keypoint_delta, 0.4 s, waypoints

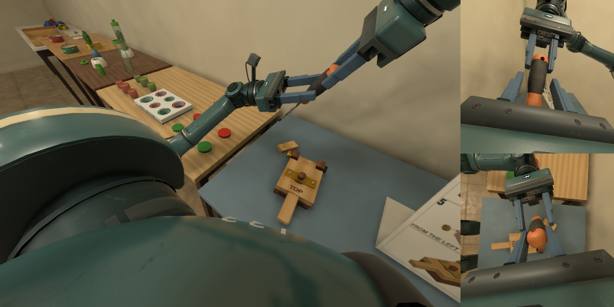R 210 129 332, -30 88 37, 44 -22 87, 33. L 189 161 349, 80 -35 -49, -44 22 -87, 51. Base. Head 42 48. Camera 466, 0 74 67, 100 0 0

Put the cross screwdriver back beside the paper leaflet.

R495505500521498519492513463 L465516521496502495502499506 B500500500
